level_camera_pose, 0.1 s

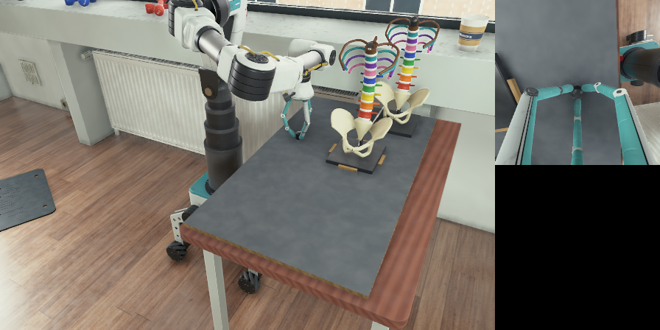R 154 682 1209, 0 100 0, -33 0 94, 22, tips 0 -17 199, 14 8 200, -17 10 199. Base. Camera 1451, -2 55 83, 100 4 0
R539670552500600500467500594022t500500500i500500500m500500500 B500500500

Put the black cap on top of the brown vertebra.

R539670552500600500467500594006t500499500i499500500m499500500
